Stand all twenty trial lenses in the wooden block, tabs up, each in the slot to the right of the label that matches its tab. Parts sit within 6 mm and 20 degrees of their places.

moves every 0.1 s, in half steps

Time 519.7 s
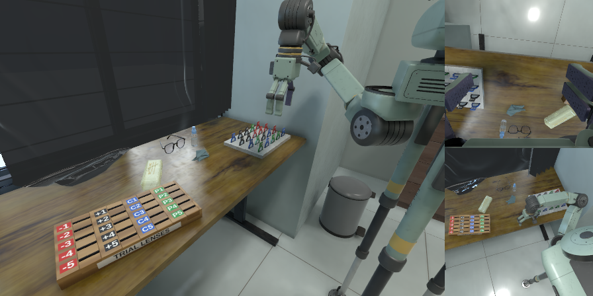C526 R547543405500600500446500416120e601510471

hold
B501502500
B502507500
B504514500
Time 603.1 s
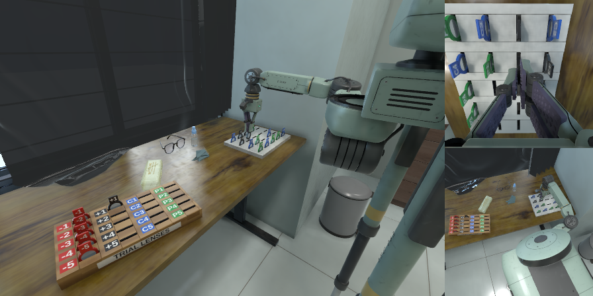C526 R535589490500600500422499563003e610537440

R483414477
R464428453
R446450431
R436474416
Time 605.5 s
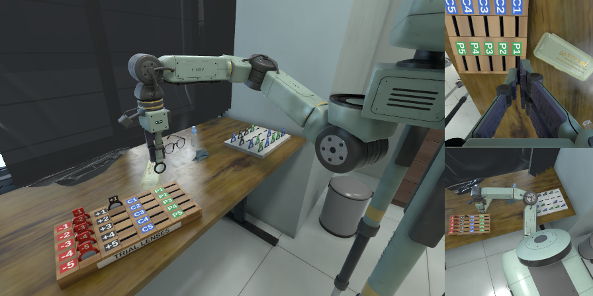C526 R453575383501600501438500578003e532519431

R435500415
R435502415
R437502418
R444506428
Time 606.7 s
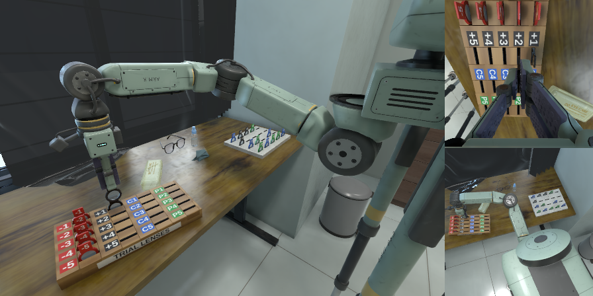C526 R432578356500600500438500579003e506522408

R502540499
R500546500
R500544500
R500538500501500502500
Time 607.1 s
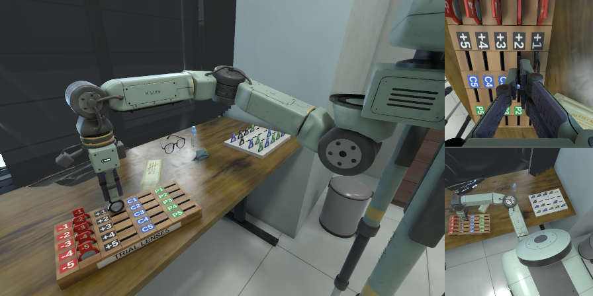C526 R432588356501600500438500579003e505526409

R500530500
R500522500
R500518500500500500512
R500510500
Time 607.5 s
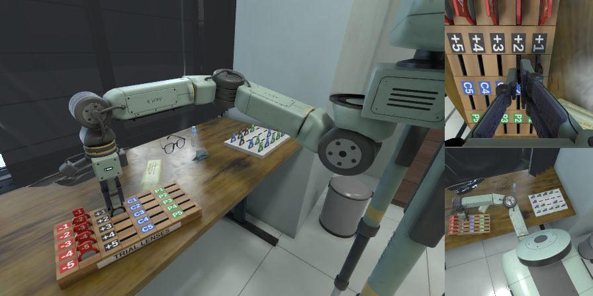C526 R432593356500600500438500579007e505529410

R500504500
hold
hold
hold
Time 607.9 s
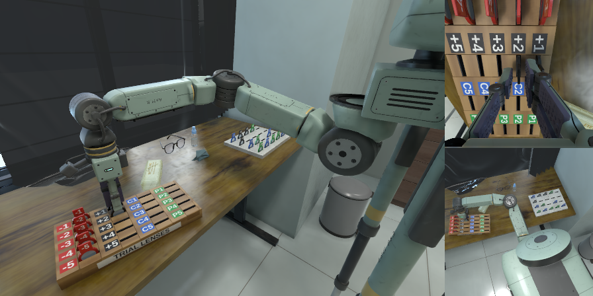C526 R432593356500600500438500579018e505529410

hold
hold
hold
hold
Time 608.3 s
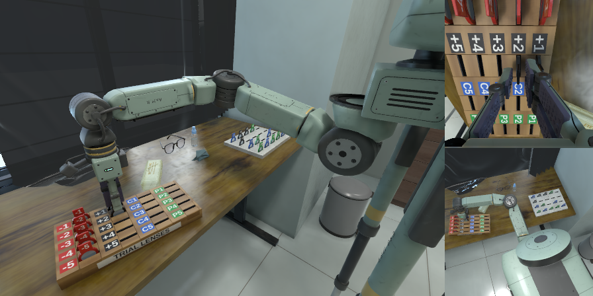C526 R432593356500600500438500579018e505529410

hold
R500496500
R505478506
R512462519
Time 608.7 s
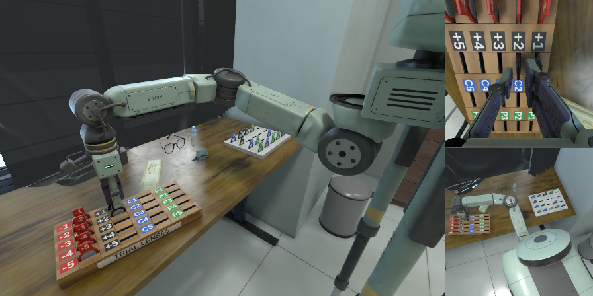C526 R433591356500600500438500579018e505528410

R530460548
R548470574
R559484591
R560494593499498498500
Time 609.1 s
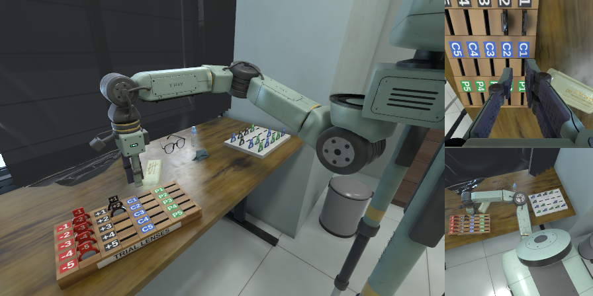C526 R444585373499600500438500578018e517524422

R560500593499496498500
R560502593500496500500
R561500594502494499500
R561500594501494497500
